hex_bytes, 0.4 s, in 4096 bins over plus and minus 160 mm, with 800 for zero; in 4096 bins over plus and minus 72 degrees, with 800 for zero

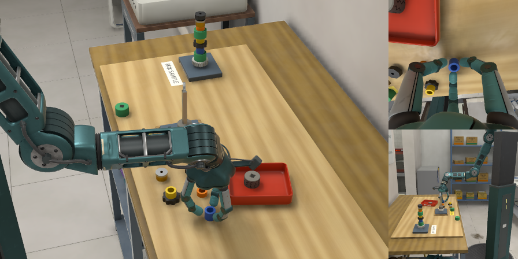R 34 924 905, 0 100 0, -39 0 -92, 29, tips 0 -23 152, 21 12 152, -19 11 152. Base. Camera 962, 0 62 79, 100 0 0

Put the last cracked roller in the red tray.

7F78067C280880C800B608007B68008388238007BD823800800800800
